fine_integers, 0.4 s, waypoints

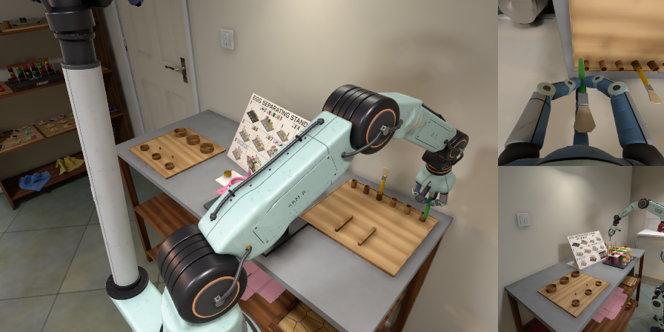R 702 -146 967, 35 0 -94, 47 86 17, 7, tips 0 -9 146, 11 7 147, -11 6 146. Base. Camera -191 -312 1596, 57 61 -55, 72 -70 -2
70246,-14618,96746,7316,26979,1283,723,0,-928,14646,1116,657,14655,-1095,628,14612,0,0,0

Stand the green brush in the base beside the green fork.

55598,-7573,99918,7474,27468,1115,0,0,-86,14204,-8,11,13998,-104,52,14045,1,16,0
